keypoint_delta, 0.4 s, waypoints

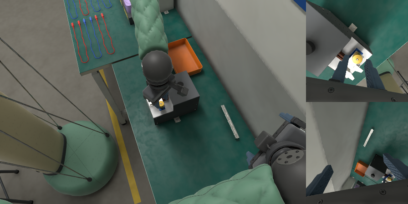R 223 507 159, 18 80 57, -58 56 -60, 110. L -36 689 366, -1 100 0, -67 0 -74, 35. Base. Camera 836, -8 88 46, 100 10 0

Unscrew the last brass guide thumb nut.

R500500501 L498517501502500498502500498 B500500500
